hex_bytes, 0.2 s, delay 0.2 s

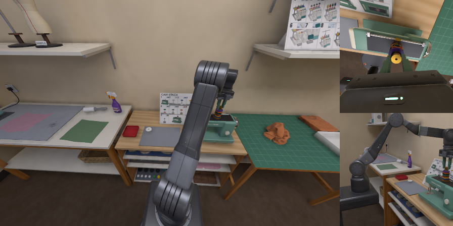R 363 465 672, 0 100 0, 98 0 21, 28. Base. Camera 776, 0 62 79, 100 0 0

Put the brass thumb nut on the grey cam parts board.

8067FC7F38138112DFFF4800800800
